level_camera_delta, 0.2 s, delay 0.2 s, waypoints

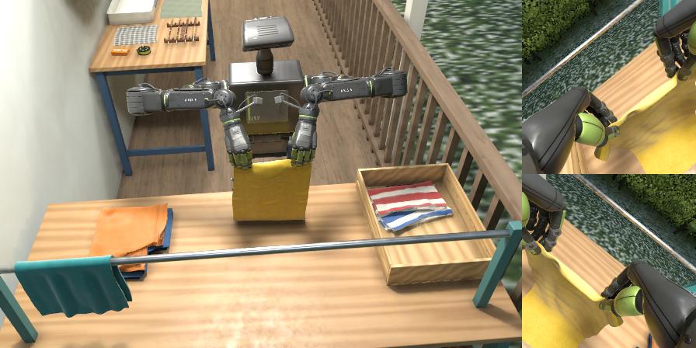R -72 1002 1187, 14 99 -3, 24 -7 -97, 2, tips 15 35 126, 20 51 126, 3 53 127, -13 47 121, -27 49 109. L 84 1003 1195, -14 99 -4, 13 6 99, 3, tips 18 -35 125, 21 -53 126, 4 -52 126, -13 -47 122, -28 -49 109. Base. Camera 2119, -2 66 75, 100 3 0

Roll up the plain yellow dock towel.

R500540460495500500498t503526491i500486495m501492496r500500500 L500540460491499500497t500480493i499512495m501506497r500500500l500500500 B500500500
